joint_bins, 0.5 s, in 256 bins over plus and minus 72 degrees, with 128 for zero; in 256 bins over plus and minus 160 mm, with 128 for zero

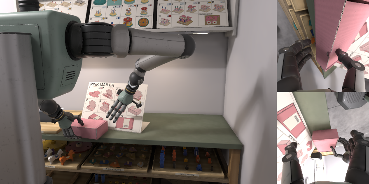R joints 86 55 -107 110 -46 6 -31, 488 -146 135, 4 50 -87, -100 10 0, 126, tips 0 -80 142, 23 77 145, 0 77 145, -23 77 145. L joints 63 42 -125 124 18 -60 -85, 422 62 46, 60 -30 -74, 76 -6 64, 65, tips 0 44 145, 23 -39 147, 0 -39 146, -23 -39 147. Torso joints 859. Base. Camera -631 -543 508, 95 23 -21, 24 -97 -2

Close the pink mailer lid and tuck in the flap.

138 114 129 125 109 124 141 253 128 132 128 128 123 128 128 124 128 128 124 128 129 130 130 131 123 127 130 127 128 132 128 128 125 128 128 125 128 128 125 128 128 128 128 128
